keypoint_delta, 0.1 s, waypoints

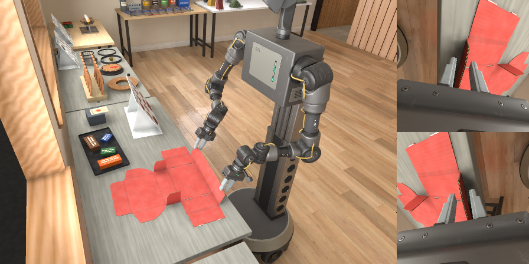R 25 1058 1361, -44 88 -18, 82 47 32, 27. L 156 1056 1033, -43 88 -18, -82 -47 -33, 26. Base. Camera 1125, 1 57 82, 100 -3 0

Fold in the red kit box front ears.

R489523494510506505490494497 L486525492510506506491495499 B500500500
